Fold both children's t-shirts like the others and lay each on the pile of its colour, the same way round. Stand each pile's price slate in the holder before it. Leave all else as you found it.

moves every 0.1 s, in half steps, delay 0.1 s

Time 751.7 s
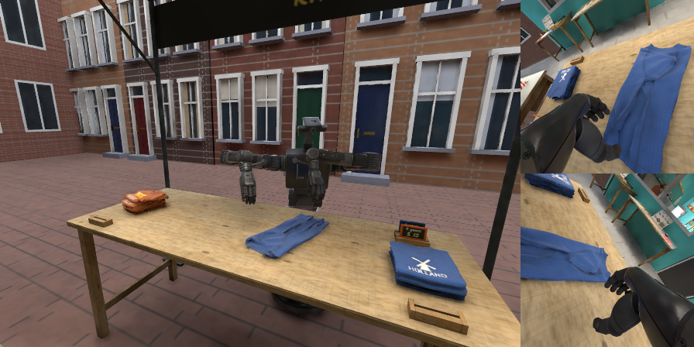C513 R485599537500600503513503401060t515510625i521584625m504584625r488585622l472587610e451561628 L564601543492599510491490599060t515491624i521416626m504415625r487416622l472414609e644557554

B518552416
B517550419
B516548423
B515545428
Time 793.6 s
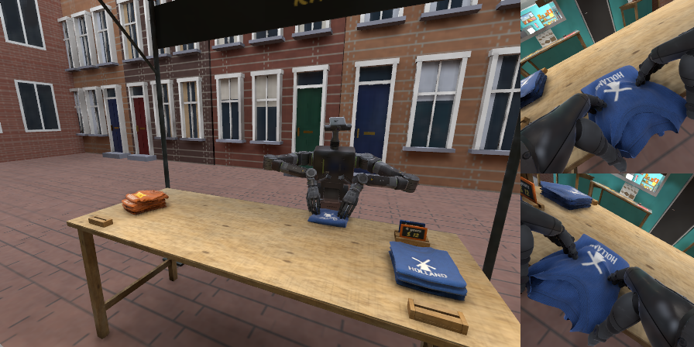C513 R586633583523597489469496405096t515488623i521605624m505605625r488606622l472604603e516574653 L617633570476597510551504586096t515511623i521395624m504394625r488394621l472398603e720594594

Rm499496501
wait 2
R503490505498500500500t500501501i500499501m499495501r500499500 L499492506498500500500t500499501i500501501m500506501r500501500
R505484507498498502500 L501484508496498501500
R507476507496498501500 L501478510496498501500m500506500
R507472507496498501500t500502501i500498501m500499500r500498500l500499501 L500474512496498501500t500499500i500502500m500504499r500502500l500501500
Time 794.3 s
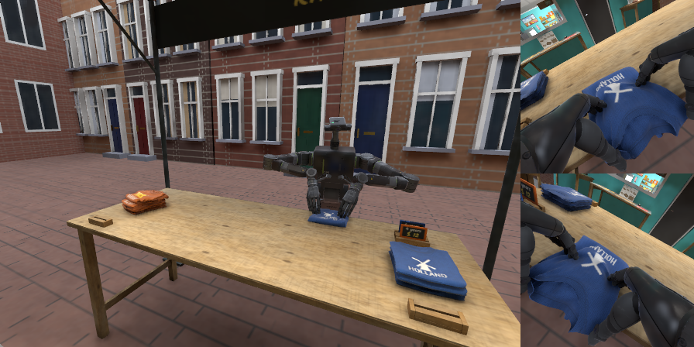C513 R587632584522597488470495405096t515489623i521603625m504601626r488605622l472604603e516573653 L617631571475597508550506586096t515510624i521396625m504399626r488395621l472398603e720594594

R505468507491498505500t500504501m500501499r500494500l500495503 L499470510492500503500i500501500m500499499
R503468505487498506500t500501500m500500499r500498500l500499501 L499468508487500506500t500498501i500503501m500498500r500503500l500501501
R502470502483500508500t500505501i500499500r500495500l500496502 L499468504483500508500m500498500
R500472502483500508500t500511502i500495501m500497500r500496500l500497502 L500472502483500508500t500498501r500503500l499500500
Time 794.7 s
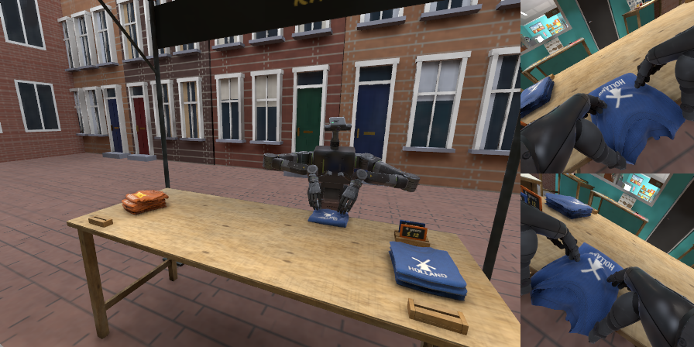C513 R588626584519596481471487405095t515492624i521602625m504601625r488601622l472601604e515572653 L616626572472596501550513586095t515508624i521398625m504400625r488398621l472400605e721593594

R500476500483500506500t500502501i500498500m500499500r500499500l500499500 L500476500483500506500t500493502i500503501m500502500
R500478500485500504500t500507502i500496501m500497500l500502499e502492500 L500480498485500506500t500498500i500501500m500501500l500499500
R500488500492500503500t500495499i500501499m500501500 L500486500t500494501i500502500m500501500l500499500
Rt500501500i500499500m500499500 Lt500487502i500506501m500503500
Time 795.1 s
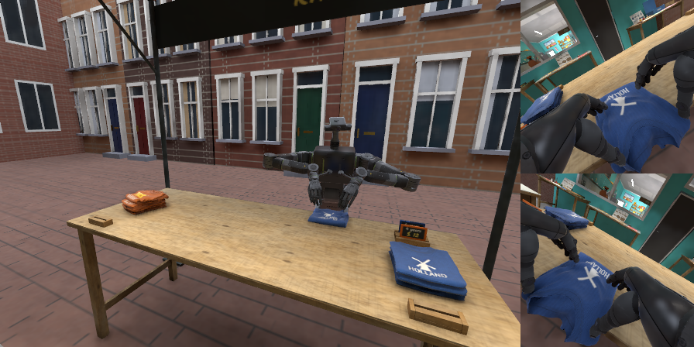C513 R588621584515594470472475407084t515499626i521598626m504598625r488600622l472600605e515570653 L616621571468594490549525584086t515503625i521403627m504401625r488400621l472400605e723593595

Rt500508501i500495501m500497500 Lt500476502i500509501m500507500
Rt500497499i500501500m500501500
Lt500513497i501487497m500497500
Rm500502500 Lt500522497i501486497 B496500500
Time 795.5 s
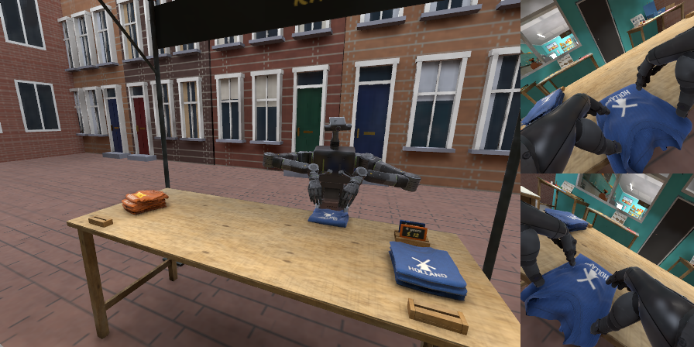C513 R587621583515594470472475407082t515500626i521597626m504598625r488600622l472600605e515570653 L616621571468594490549525584056t515482627i520416629m504407625r488400621l472400605e723593595

Li501488497 B484501500
Li500495498 B467503500
Li500496498 B455504499
B451504499
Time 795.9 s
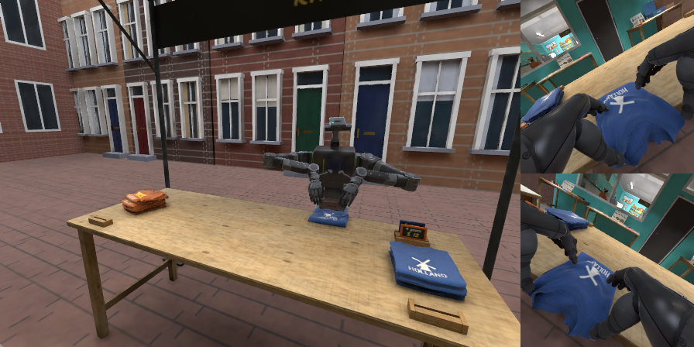C513 R590622591515594471472476407090t515494625i521599626m504599625r488600622l472600605e520570664 L619621578468594491549525584087t515505625i521405627m504401625r488400621l472400605e727593605

Li500496498 B456503500
Li500496498 B469502500
L493508489i500496498
R495504491 Li500495498
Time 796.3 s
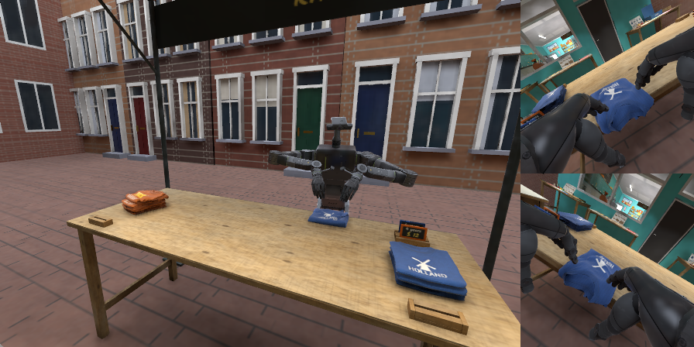C513 R598620608515594470472474407090t515494625i521599626m504599625r488600622l472600605e525570677 L626620596468594490549526583088t515506624i521405627m504401625r488400621l472400605e732593618

Li500495498
hold
hold
hold
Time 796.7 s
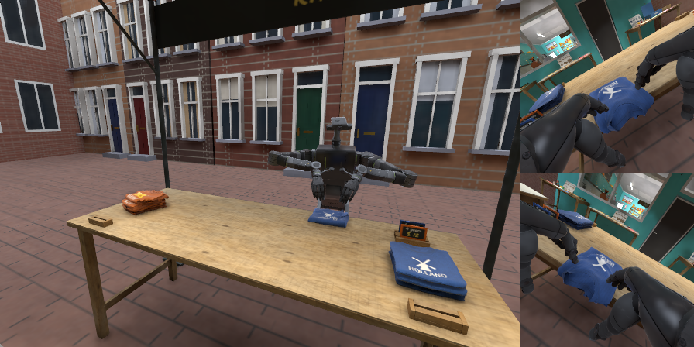C513 R597621606515594470472475407090t515494625i521599626m504599625r488600622l472600605e525570676 L625621593468594491549525584088t515506624i520405627m504401625r488400621l472400605e732593617

hold
hold
hold
hold
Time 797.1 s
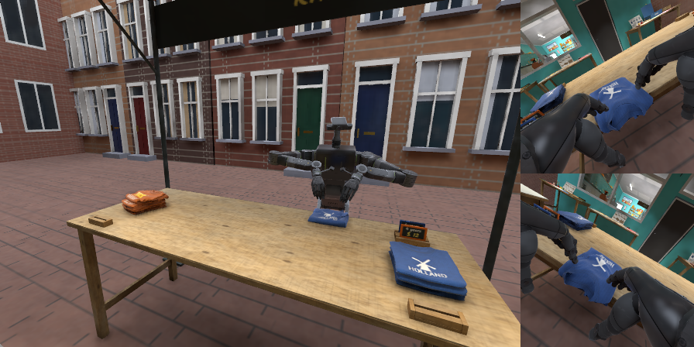C513 R597621606515594470472475407090t515494625i521599626m504599625r488600622l472600605e525570676 L626621594468594490549525583088t515506624i520405627m504401625r488400621l472400605e732593617

hold
R502504502494500503500t500502500r500499500l500499500 L502504502494500503500t500499500m500501500r500501500l500501500
R502510502485500506500t500507501i500497500m500498500r500498500l500498501 L502510502485500506500t500498500m500502500r500502500l500502501
R502518502479500509500t500501500i500501500m500499500 L504518503479500509500l500501500
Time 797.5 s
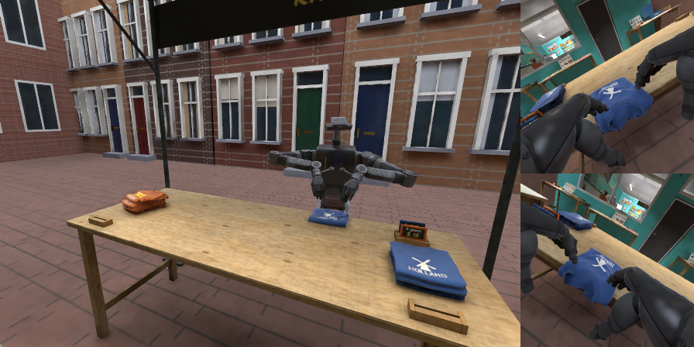C513 R597622606513593466472470409087t515497625i521598626m504599625r488599622l472599605e525572676 L626622594466593486548530582086t515505625i520405627m504402625r488401621l472401605e733595618

R502518502476500511500t500507501i500496501m500497500r500498500l500498501 L504518501476500511500t500498500m500503500r500503500l500501501
R504522501472500512500t500499499i500499499r500498500l500501500 L502520500474500513500m500502500l500499500
R504522501470500514500t500502500i500499500m500499500r500497500l500498501e512538488 L502522500470498514500i501492498m500499500r500503500l500502501
R502524500470500514500t500510500i500496500m500497500e514538488 L502524500468498514500t500493501i500495499m500501500
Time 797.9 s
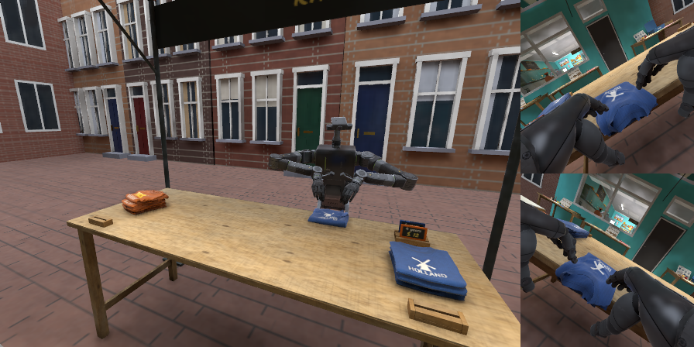C513 R597626605505586449476452416082t515499625i521596626m504596625r488596622l472598606e527580674 L626626593459586469545548575084t515503625i521403627m504404625r488404621l472402606e736603623

R502524498470500514500t500501500i500498500m500497500r500497500e514540488 L502524500470500514500t500498500i500495499m500502500r500503500
R500526498474500511500t500502500m500498500l500498501e513542492 L500526498474500511500t500498500i500504500m500504500l500501500
R499526496479500509500t500508500i500495500m500496500r500498500e511536493 L499526496479500509500t500499499i500508499m500504500r500502500
R497524494481500507500t500498499i500498499m500498500 L497522494481500507500
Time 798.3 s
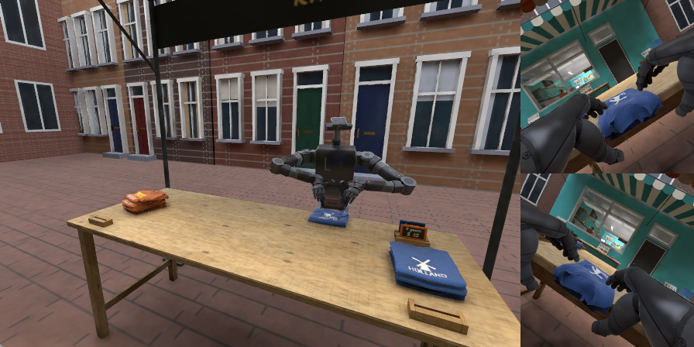C513 R597631604499576435480436425075t515503625i521594626m504594625r488593622l472595607e529587672 L626631592453576455541564566080t515500625i521403627m504406625r488406621l473408608e738611628

R497522494483500508500t500503500i500498500m500497500r500498500l500498501 L497520494483500508500t500498500i500504498m500502500r499502500l499498500
R497520495485500506500t500494499m500499500 L497520494485500508500t500494501i500495500m500502500
R497518495487500506500t500498500m500499500 L497518495487500506500t500489501i500499501m500504500l499499500
R497516495487500504500 L497514495487500504500t499500500i500503500m500501500
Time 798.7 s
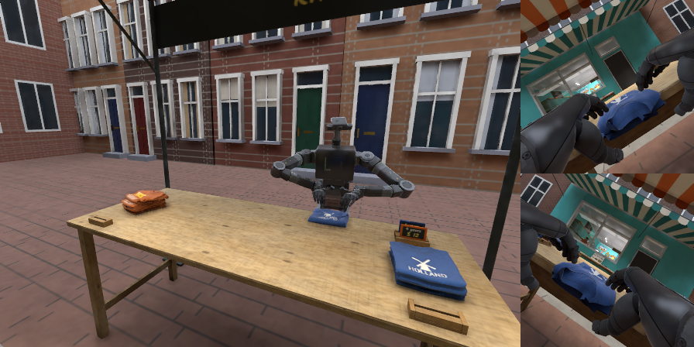C513 R596636602495567426484427434072t515504625i521591626m504591625r488592622l472593608e531593672 L625636590449567446537573557071t515493625i521405626m504410625r487408621l472407608e738617632

R496512497489500505500 L497512495489500505500t500504499
R498506500
hold
L500498502
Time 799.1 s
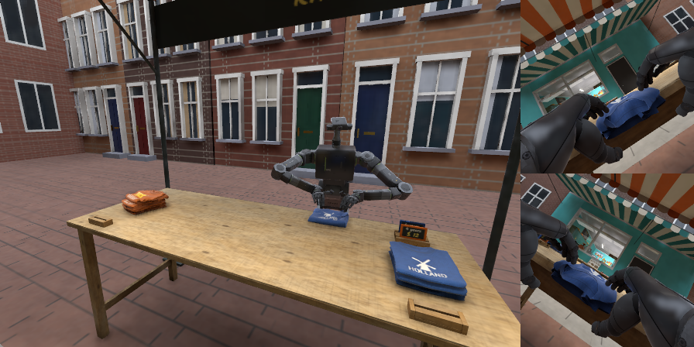C513 R596637601494564423485423438072t515503625i521591626m504591625r488591622l472593608e532595672 L625637589448564443535577553072t515497624i521410626m504410625r487408621l472408608e738620633

Le499496496
hold
hold
hold
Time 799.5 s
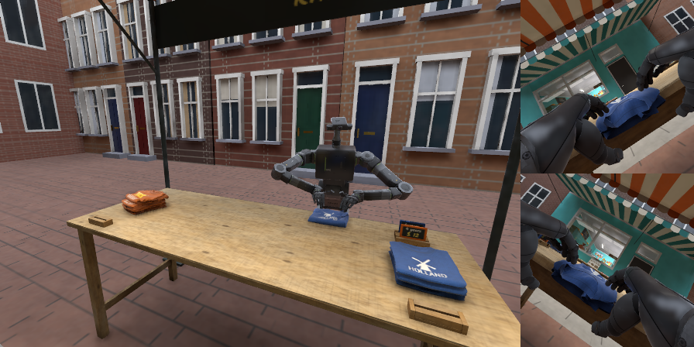C513 R596637601494564423485423437072t515504625i521591626m504591625r488591622l472593608e532595672 L625637589448564443535577554072t515497624i521410626m504410625r487408621l472408608e737619633

R498500500498500502500t500498500i500501500m500502500r500501500l500501500 L500498500498500502500t500502500i500498500m500498500r500499500l500498499
R497502495494500503500 L498502498494500503500
R497506494492500503500m500501500e509506495 L497506495492500503500
R497508494490500503500t500497500i500503500m500502500r500502500l500503499 L497508494490500503500t500502500i500498500m500498500r500498500l500498499
R497506494489500505500 L497506492489500505500m500498500
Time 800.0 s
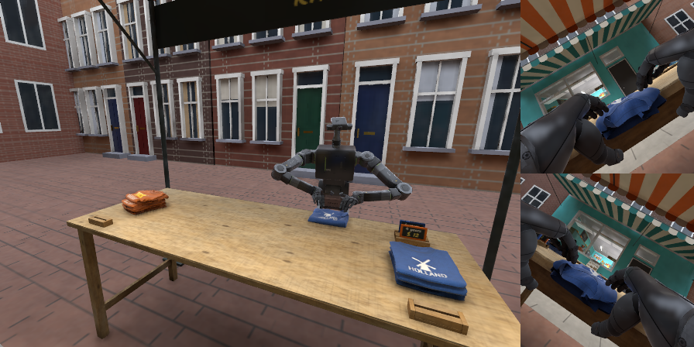C513 R595638600493560421487421441075t515502625i521592626m504592625r488592622l472592608e533596671 L624638588447560441534579550076t515499624i521408626m504408625r487408621l472406607e737621634

R497506494489500505500 L497506494491500505500
R497504494492500503500t500498500i500502500m500502500r500503500l500502499 L497504494491500505500t500502500i500497500m500497500r500497500l500498499
R495506493492500503500m500502500 L497504494491498505500t500502500
R497504492491500505500 L495504493489498505500
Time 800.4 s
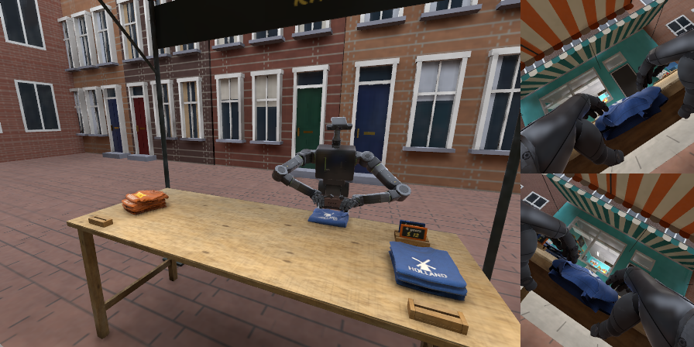C513 R595640598492555417489416446081t514498625i521595626m504594625r488595622l472595607e534599671 L624640586445554437532584545081t515501624i521405626m504405625r487405621l472404606e735624636

R497504492491500505500t501498500i500502500m500503500r500502500l500503498 L495504493490500503500t500503500i500498500m500498500r501498500l500498499
R497502492490500503500m500502500 L497504492492500503500t500502500
R495502491490500503500 L497502492491500505500
R495502491491500505500t500499500i500501500m500501500r500502500l499504498e509504493 L495502491491500505500t500501500i500499500m500498500r500499500
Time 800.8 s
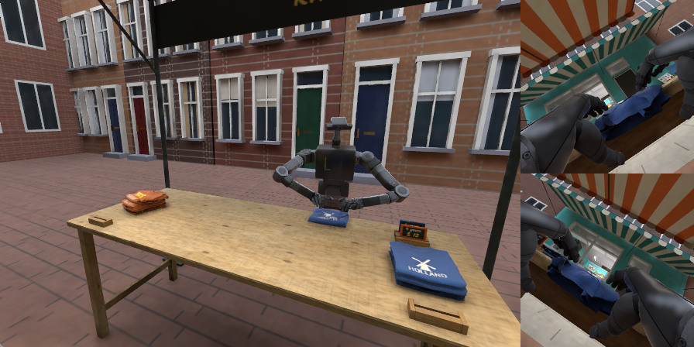C513 R594641596490549413491413452086t515496625i521597626m504597625r488597622l473595607e535601670 L623641584444549433529587539086t515504624i521403626m504403625r488402621l472402605e734626637

R495502491494500503500e507500493 L495500491492500503500
R495498491494500503500m500501500r500501500 L495500491494500501500m500499500
R495500493494500503500 L495500491494500501500
R495498491 L495498491496500501500
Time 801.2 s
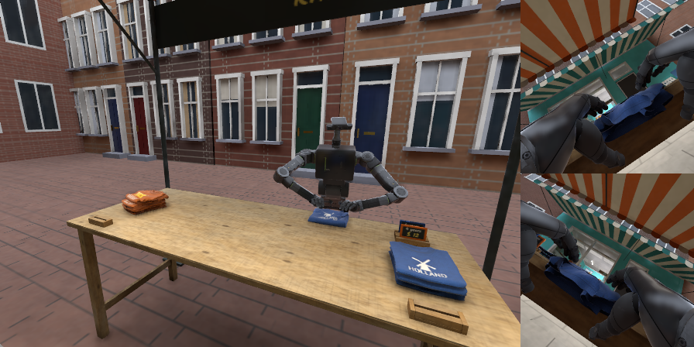C513 R593641594489544411494410457088t515495625i521598626m504598625r488599622l473595607e536601669 L622641581443544431527590535088t515505624i521402626m504402625r488402621l472402605e732627637

R495498491 L495498491498500502500
R495496491498500500500 L495498491498500502500
R495498491 L495498491
R497498490498500502500 L495496489498500502500
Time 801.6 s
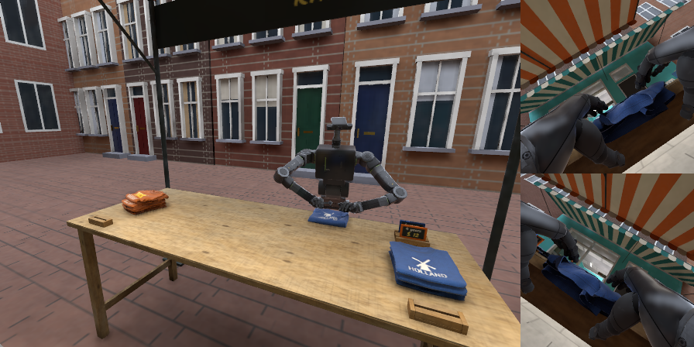C513 R592641592489542410494409458088t515495625i521598626m504598625r488599622l473595607e537601669 L621641579442542430526591533088t515505624i521402626m504402625r488402621l472402605e730628636

R497498490498500502500 L495496489
R495498491 L495498491
R493498491498500500500 L495498491498500500500
R493498491 L495498491
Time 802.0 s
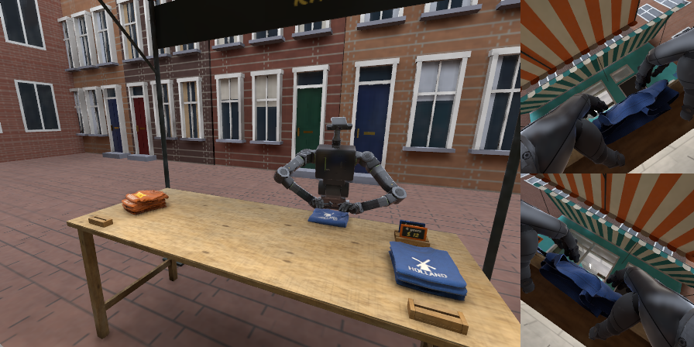C513 R591641589489541410495409459088t515495625i521598626m504598625r488599622l473595607e537601669 L620641577442541430526591532088t515505624i521402626m504402625r488402621l472402605e729628635

R495498491498500500500 L495498491498500502500
R495498491498500502500e505496493 L497498492
R495498491 L497498492498500500500
R495498491498500502500 L495498491498500500500
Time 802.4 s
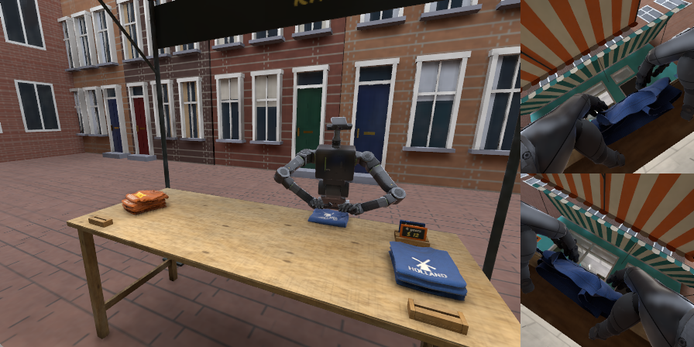C513 R590641587488540409495408461088t515495625i521598626m504598625r488599622l473595607e538601668 L619641575442540429525592531088t515505624i521402626m504402625r488402621l472402605e728628635

R495498491 L495498491
R495498491498500500500 L495498491
R497498494 L495496491
R498498498 L497496495498500502500
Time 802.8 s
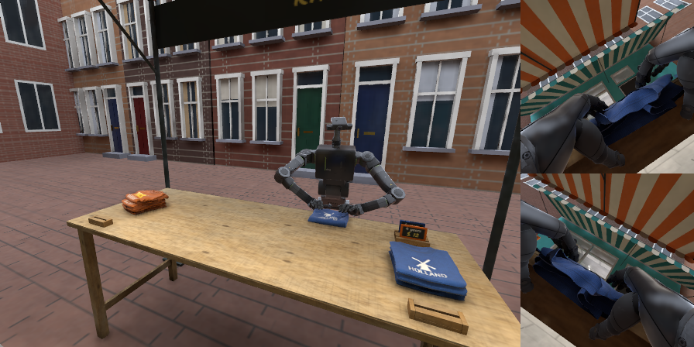C513 R589641585488539409495408462088t515495625i521598626m504598625r488599622l473595607e538601668 L618641572442539429525592530088t515505624i521402626m504402625r488402621l472402605e726628634

hold
hold
hold
R500496500r500498500l499503499 L502496502500500498500t500498501r500502500l500502501
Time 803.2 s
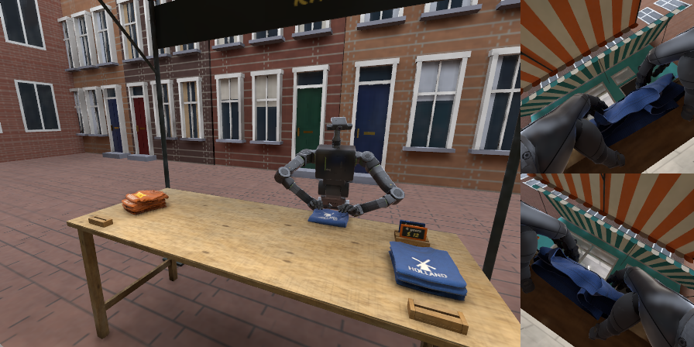C513 R589641584488539409495408462088t515495625i521598626m504598625r488599622l473595607e538601668 L617641572442538428525592529088t515505624i521402626m504402625r488402621l472402605e726628634

R500494500t500505501i500498500m500499500r500496500l499501500 L500494500502500498500t500493501i500502500m500501500r500503500e503492492
R500492500502500500500t500501500i500499500m500498500r500498500 L500492500t500497500i500501500m500502500
R500492500t500503500i500497500m500495500r500496500l500498501 L500494502502500500500t500499500m500501500r500503500l501502501
R500492500502500500500i500497500 L500494502502500498500t500492501i500505501m500503500r500504500l501503502
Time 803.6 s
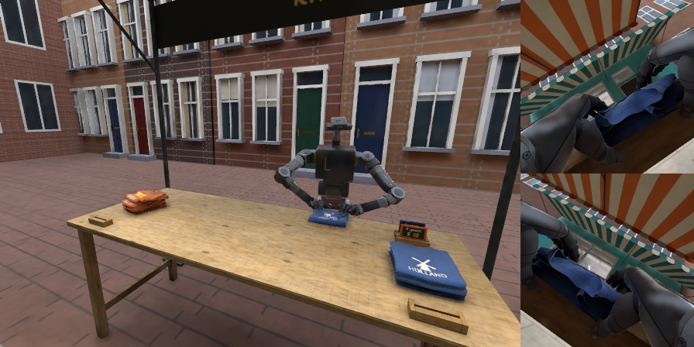C513 R589640584488540409495408461083t515498625i521596626m504596625r488596622l472596607e538600668 L618640572442540429525592531083t515501625i521403626m504403625r488405621l472404606e726627633

R500492502502500498500t500502500m500495500r500496500l501497501 L500492502t500497500i500504500m500504500
R501492504504500499500t500503500i500497500 L501490504502500498500m500505500
R501492506504500499500i500497500m500496500r500496500l500497501 L503492506504500499500t500501499i500501499m500505500r500503500l500503501
R503492508504500499500 L503492508504500499500t500499500i500503500m500505500
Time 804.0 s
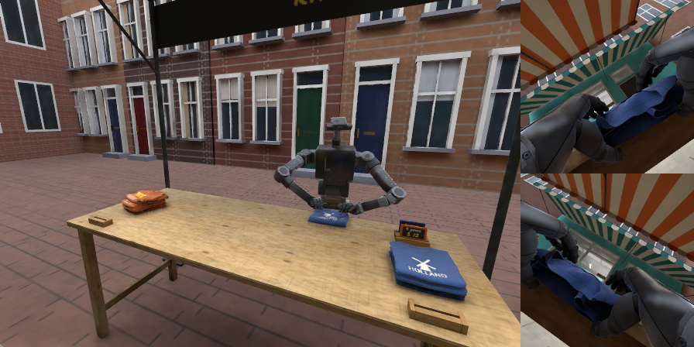C513 R589639585488542410495409458074t515502625i521592626m504590625r488591622l473592608e537599668 L618639572442542430527591533074t515497625i521408626m504409625r488409621l473410609e727627633

R505492511504500499500t500502500i500497500m500496500r500496500l500497501 L503492510504500499500t500497500i500504500m500505500r500504500l499502501
R504492513505500497500i500497500 L505492511505500497500t500496500i500504500m500504500
R504492513505500497500t500505500m500495500r500495500l500495501 L505492511506500497500i500503500m500505500r500505500l499502500
R505492511505500497500t500507500i500497500e496488499 L505492511506500497500t500497500i500504500
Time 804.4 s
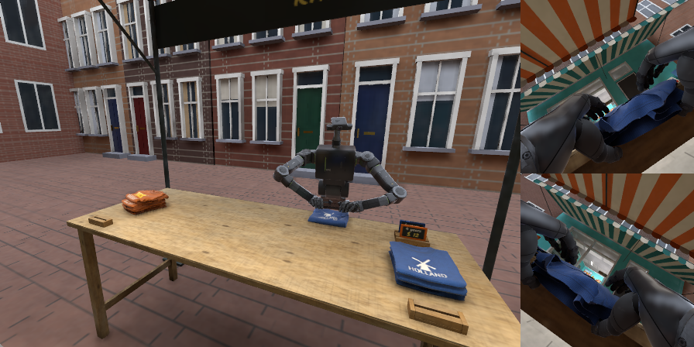C513 R590638587489546412493411455067t515505625i521589626m504586625r488586622l473587609e535598669 L619638574443546432528589537065t515493625i521412626m504415625r488414621l472413610e729626633

R503490508506500499500t500504500i500495500m500495500r500495500l500495500 L502490512506502499500t500497500i500504500m500505500r500505500l500503500
R503490508506500499500i500497500m500496500 L505490511505500497500t500497500i500504500l500503500
R503492510506500497500t500504500i500495500m500495500r500495500l500496500 L503492508506500497500t500497500i500504500m500505500r500505500l500504500
R503494510506500497500t500508500m500496500r500496500l500497500 L503492508506500497500t500496500i500504500m500504500r500504500l500504500
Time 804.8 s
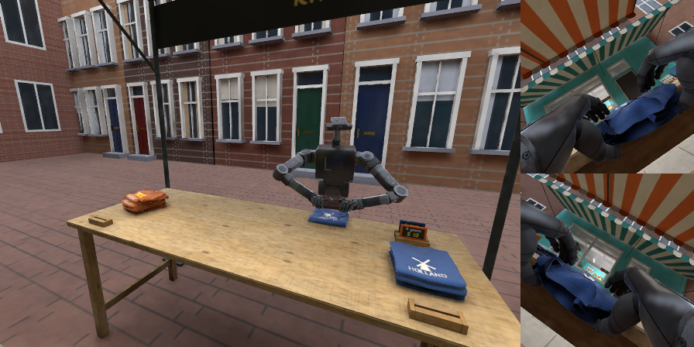C513 R590637588490550414491413451057t515510625i521583626m504580625r488581622l473582609e535596669 L619637576444550434530586540056t515490625i521417626m504420626r488419621l472417610e731624633

R503492506506500497500t500509500i500494500m500495500r500495500l500495500 L501492508506500497500t500494500i500505500m500505500r500505500l500503500
R503492505506500497500t500508500m500495500r500495500l500496500 L501492506506500497500t500496500i500505500m500505500r500505500l500504500
R501492504506500497500t500503500i500495500m500495500r500495500l500495500 L501492504506500497500t500494500i500505500m500505500r500505500
R501492504508500497500t500504500i500494500m500495500r500495500l500495500 L503492505508500497500i500505500m500505500r500505500l500504500
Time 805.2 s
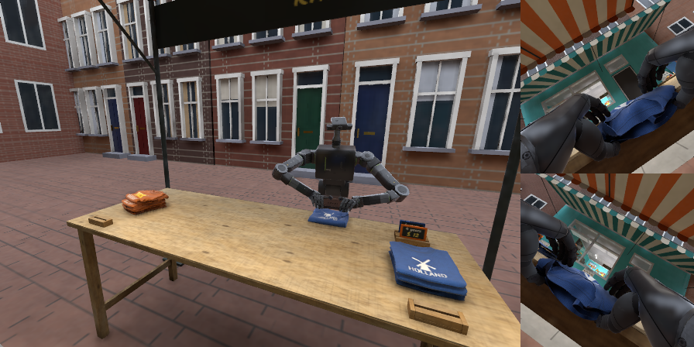C513 R591636589491554416489416447043t515518625i521578626m504574625r488575622l473577609e533594670 L620636577445555437532584545044t515484625i521423626m504426625r488425621l472422610e731622632

R501492504508500497500t500505500i500494500m500495500r500495500l500495500 L501494504508500497500t500493500i500506500m500505500r500504500l500504500
R499494504506500497500i500494500m500495500r500495500l500495500 L501494504508500497500i500506500m500505500r500504500
R499496504506500497500t499506500i500493500m500495500r500495500l500495500 L500496502506500497500t500493500i500506500m500505500r500504500l500506500
R500496502506500497500t499506500i500493500m500495500r500495500l500495500 L500494500506500497500i500506500m500505500r499504500l500504500
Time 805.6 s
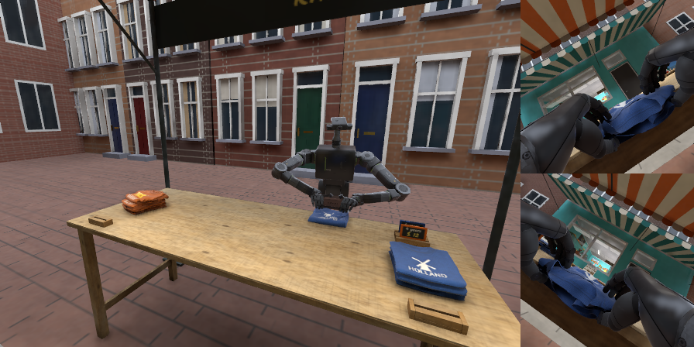C513 R591635590493559419488419442030t515524625i521569626m504568625r488569622l472570609e532593670 L620636577446559440534580549031t515477625i521431626m504432626r488430621l472427610e732620630

R502494500506500497500t500507500i500493500m500495500r500495500l500495500 L500494500505500497500t500495500i500506500m500505500r499504500l500506500
R500496500505500497500t500507500i500493500m500495500r500495500l500495500 L500496500505500497500t500494500i500506500m500505500r500504500l500505500
R500496500504500499500t501508498i500495499m500498499r500493500l500493500 L500498502504500499500t500494500i500506500m500506500r500507500l500506500
R498498500504500499500t501516495i500491497m500495498r500492500l500493500 L498496500504500499500t500494500i500507500m500506500r500504500l500506500
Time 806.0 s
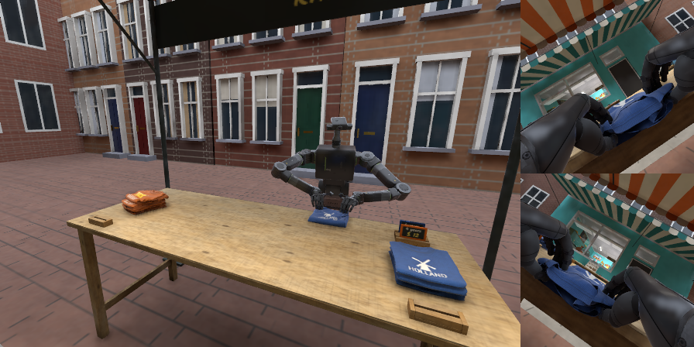C513 R591635589493562422486422439015t515532624i521562625m504563625r488561622l472563609e532592670 L620635577447562442535578552018t515471625i521438626m504438626r487437621l472434610e732619629

R498496500504500499500t502523491i500487495m500493497r500493500l500494500 L498496500504500499500t500494500i500507500m500506500r500505500l501506500
R498498500504500499500t502520492m500493498e500488498 L498496498504500499500t500494499i500507499m500506499r500505500l501506500
R498498500504500499500t501515494 L498498500504500499500t499493499i500508499m500506499l500506500
L500498500502500498500t499493499i500508499m500506499r500505500l500506500
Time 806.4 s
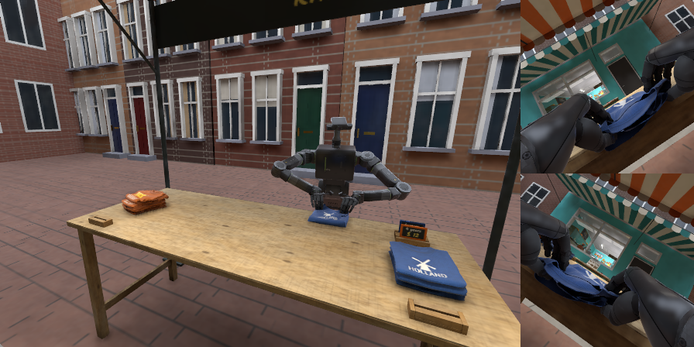C513 R591635589494564423486423438005t516540622i522560625m504560624r488557622l472559609e532590670 L620635577448564444535576554009t516467625i521443626m504443626r487441621l473441610e732617628

Lm500506499r500505500l500506500
Rt501515494i499489497l500499500 Lt499498499i500503499m500507499r500505500l500506500
Lm500507499r500505500l500506499
Lt500487496i500509497m500504498r500508500l500505499
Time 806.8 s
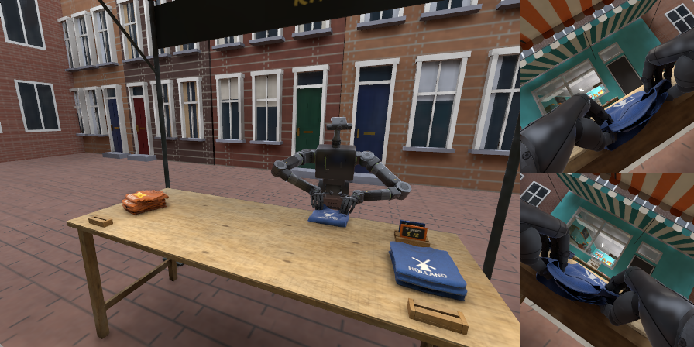C513 R591635589494564423485424437005t516540622i521559625m504560624r488556622l472558609e532590670 L620635577448564444536576554009t515469625i521445626m504447627r487447622l472449609e732617628

Rt501516494i499488496m500494499r500498500l500499500 Lt501477493i499513496m501505497
Lt502471490i499516494m501507496
Lt502473490m501507496
Rt501517493i499487496m501494498r500498499l500499500 Li498517493m500508496
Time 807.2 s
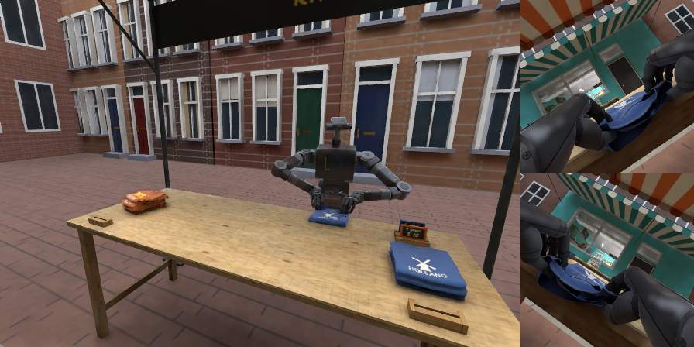C513 R591635589494564423485424437005t516539623i521559625m504559625r488555622l472557609e532590670 L620634577448564443536576554004t516464625i523445627m504445626r487451623l472451609e732617628

Rl500498500
hold
Rt501518493m500493498r500498500
Ri499487495
Rm500493497
Rt502519492i499486495l500499500
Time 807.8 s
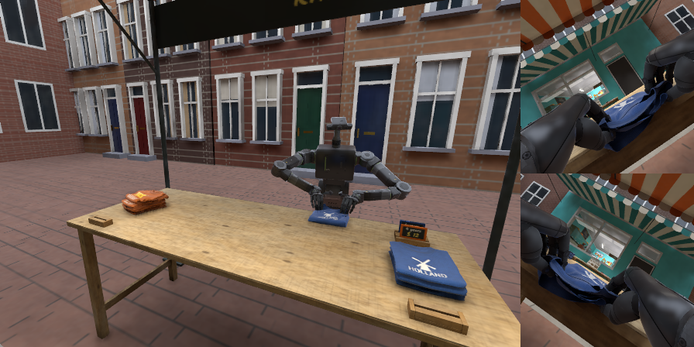C513 R591635589494564423485423437005t516539623i521559626m504559625r488554622l472554609e532590670 L620634577448564444536576554004t515464625i519445627m503446626r487451623l472451609e732617628

hold
Lt502477491i501515494m501507496r501501499l500499501
L501504504500500500500t501485496i501509497m501504498r501498499l500496501
L503506506t500498499i501498499m501496499r500491499l500489500
L503506506498500500500t499503500i499492500m500494499r500492499l500487500
L503504506498500502500t499502499i499497498m500496499r500491499l500491500
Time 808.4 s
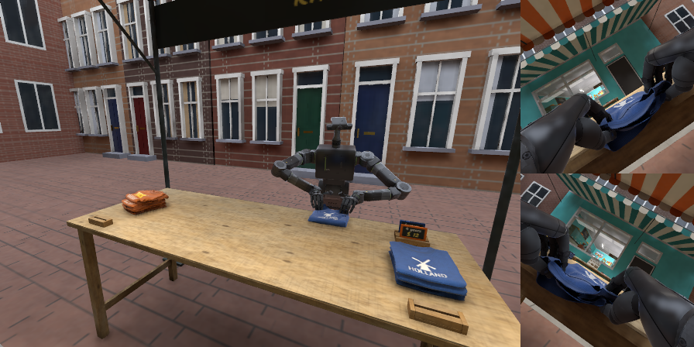C513 R591635589494564423485423437005t516539623i521559626m504559625r488554622l472554609e532590670 L620635577448564443536577553009t515465625i521441627m504441626r487444622l472442609e732618629

L501502506498500502500t499504499i500495498m500495499r501493500l500494500
L501502506496500501500t500503499l500497500
L501502506496500501500t500506500i500494499m501494500r500495500l500495500
L501504506494500503500t500505500m500496500r500495500l500495500
